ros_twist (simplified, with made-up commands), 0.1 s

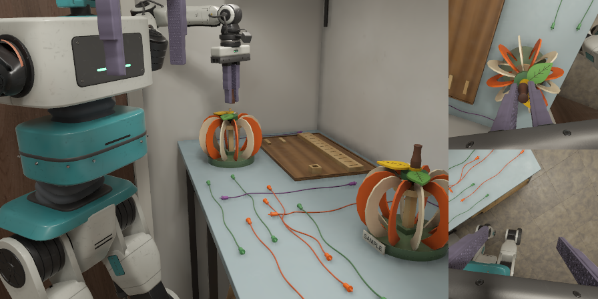R 396 -191 404, 0 0 -100, 0 -100 0, 128. L 162 506 211, 0 0 -100, -33 -94 0, 19. Base. Camera 770 -661 459, -46 84 -30, 88 47 -2

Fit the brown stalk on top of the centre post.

right_twist: {linear: {x: 0.000, y: 0.000, z: 0.000}, angular: {x: 0.00, y: 0.00, z: 0.00}}
right_gripper: {position: 0.128}
left_twist: {linear: {x: -0.006, y: -0.003, z: 0.001}, angular: {x: 0.00, y: 0.00, z: 0.00}}
left_gripper: {position: 0.000}
cmd_vel: {linear: {x: 0.000, y: 0.000}, angular: {z: 0.00}}
